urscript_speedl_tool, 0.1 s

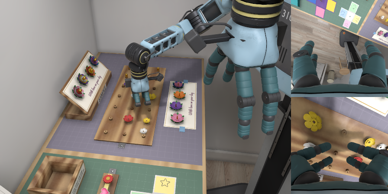R -34 683 821, 1 100 0, 20 0 -98, 30, tips 19 -23 109, 19 23 109, -19 23 109, -19 -23 109. L 137 275 338, 0 100 0, -20 0 98, 112, tips 19 66 131, 19 -66 131, -19 -66 131, -19 66 131. Base. Camera 715, -1 62 78, 100 2 0

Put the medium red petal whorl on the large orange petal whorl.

speedl(in_tool([-0.181, 0.124, 0.008, 0.01, 0.02, 0.15]), a=5) # right
rq_move(186) # right
set_thumb([0.000, 0.000, 0.000]) # right
set_index([0.000, 0.000, 0.000]) # right
set_middle([0.000, 0.000, 0.000]) # right
set_ring([0.000, 0.000, 0.000]) # right
speedl(in_tool([-0.004, 0.000, -0.001, 0.00, 0.00, 0.00]), a=5) # left
rq_move(0) # left
set_thumb([0.000, 0.000, 0.000]) # left
set_index([0.000, 0.000, 0.000]) # left
set_middle([0.000, 0.000, 0.000]) # left
set_ring([0.000, 0.000, 0.000]) # left
set_base([0.000, 0.000, 0.00])
